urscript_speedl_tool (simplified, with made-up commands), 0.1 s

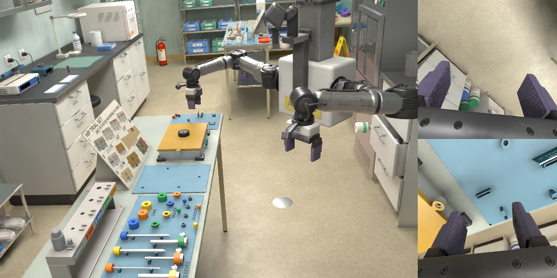R -139 739 2087, 0 100 0, 38 0 92, 64. L 255 600 1164, 0 100 0, -62 0 78, 94. Base. Camera 864, -3 42 91, 100 8 0

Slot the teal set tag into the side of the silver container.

right: speedl(in_tool([0.030, 0.234, 0.045, -0.06, 0.06, -0.52]), a=5)
right: rq_move(81)
left: speedl(in_tool([0.000, 0.000, 0.000, 0.00, 0.00, 0.00]), a=5)
left: rq_move(0)
set_base([0.000, 0.000, 0.00])
